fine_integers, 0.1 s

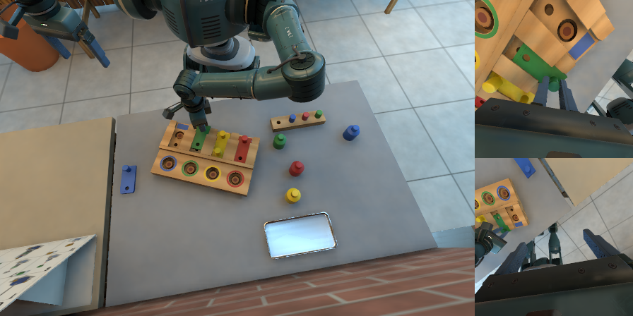R 363 -203 315, 0 0 -100, 0 -100 0, 110. L 343 69 61, -1 0 -100, -85 -53 0, 20. Base. Camera 694 323 728, -36 -13 -92, -28 96 -3
36333,-20305,31545,-31413,-3,-6,11000,34268,6924,6078,27472,-15233,-119,2048,0,0,0

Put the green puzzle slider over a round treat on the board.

36352,-20341,31506,-31413,-3,-4,11000,35660,6787,6078,27447,-15224,-37,1059,-1,1,-1
